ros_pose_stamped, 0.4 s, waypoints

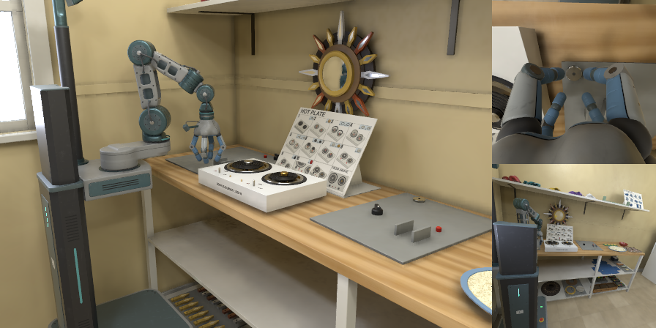R 396 -103 81, 0 0 -100, 69 73 0, 52, tips 0 -35 158, 36 0 158, 0 36 157, -36 0 158. Base. Camera -468 -1648 505, 54 80 -25, 82 -57 -2
pose: {position: {x: 0.3964, y: -0.1031, z: 0.0809}, orientation: {x: -0.369, y: -0.930, z: 0.000, w: 0.000}}
gripper: {position: 0.0521}
thumb: {thumb_x: 0.0000, thumb_y: -0.0355, thumb_z: 0.1579}
index: {index_x: 0.0355, index_y: 0.0000, index_z: 0.1578}
middle: {middle_x: 0.0000, middle_y: 0.0356, middle_z: 0.1573}
ring: {ring_x: -0.0356, ring_y: 0.0000, ring_z: 0.1577}
base: {forward: 0.0000, left: 0.0000, turn_left: 0.000}

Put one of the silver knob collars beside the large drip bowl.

pose: {position: {x: 0.3973, y: -0.1029, z: 0.0301}, orientation: {x: -0.368, y: -0.930, z: 0.000, w: -0.001}}
gripper: {position: 0.0518}
thumb: {thumb_x: 0.0000, thumb_y: -0.0355, thumb_z: 0.1578}
index: {index_x: 0.0356, index_y: 0.0000, index_z: 0.1578}
middle: {middle_x: 0.0000, middle_y: 0.0357, middle_z: 0.1573}
ring: {ring_x: -0.0358, ring_y: 0.0000, ring_z: 0.1576}
